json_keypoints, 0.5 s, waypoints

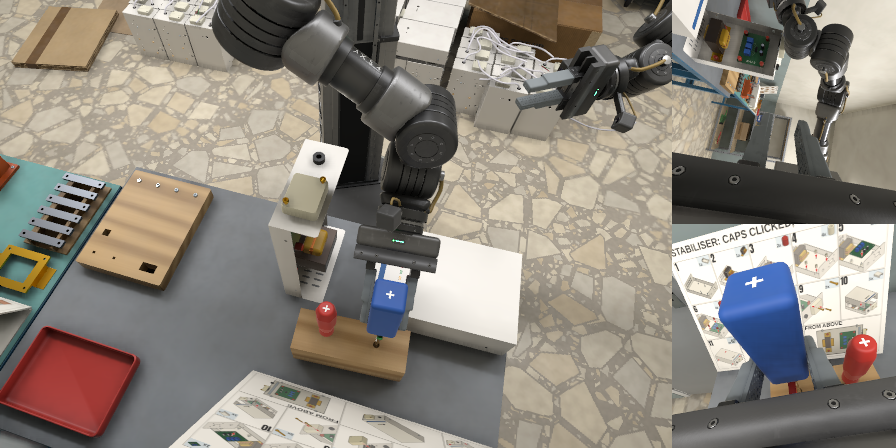R 728 -111 206, 83 -30 -47, -34 -94 0, 42. L 426 179 293, 12 -99 -1, 0 -1 100, 26. Base. Camera 913 -207 794, -50 8 -86, 14 99 0
{"right": {"points": [628.8, -74.8, 262.3, 738.8, -82.0, 205.7, 717.5, -140.0, 205.5]}, "left": {"points": [412.2, 298.2, 294.1, 426.2, 178.9, 316.3, 426.2, 179.2, 270.4]}, "base": [0.0, 0.0, 0.000]}

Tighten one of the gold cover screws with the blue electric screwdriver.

{"right": {"points": [589.7, -73.3, 362.8, 693.1, -38.7, 306.4, 697.3, -90.3, 306.3]}, "left": {"points": [337.6, 348.6, 306.0, 374.7, 234.5, 329.1, 374.7, 234.4, 283.2]}, "base": [-0.6, 0.0, 0.000]}
